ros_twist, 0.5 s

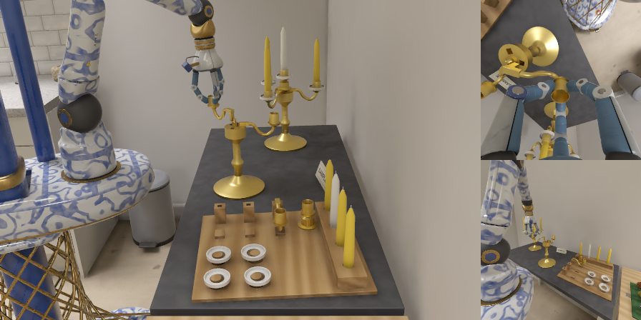R 439 61 259, 4 -6 -100, -9 99 -6, 21, tips 0 -19 145, 16 9 145, -17 9 144. Base. Camera 74 -1270 653, 29 87 -40, 94 -34 -6

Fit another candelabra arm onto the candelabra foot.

twist: {linear: {x: 0.004, y: 0.004, z: -0.008}, angular: {x: 0.05, y: 0.03, z: -0.06}}
gripper: {position: 0.006}
thumb: {thumb_x: 0.000, thumb_y: 0.000, thumb_z: 0.000}
index: {index_x: 0.000, index_y: 0.000, index_z: 0.000}
middle: {middle_x: 0.000, middle_y: 0.000, middle_z: 0.000}
cmd_vel: {linear: {x: 0.000, y: 0.000}, angular: {z: 0.000}}
